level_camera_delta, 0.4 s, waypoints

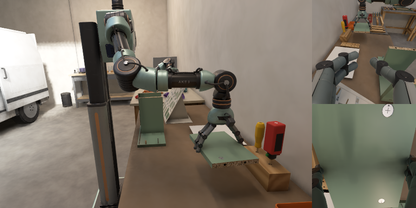R 213 320 590, -1 100 0, -99 -1 -13, 126, tips 0 -82 141, 12 81 142, -12 81 142. L 120 147 1176, 11 38 -92, -99 1 -12, 22, tips 0 20 145, 12 -18 147, -12 -19 147. Base. Camera 458, -1 25 97, 100 4 0

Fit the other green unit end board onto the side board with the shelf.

R501498502500500500500t500537510i500470509m500471509 L501500502500500500501t500500499i500500500m500500500 B494492500
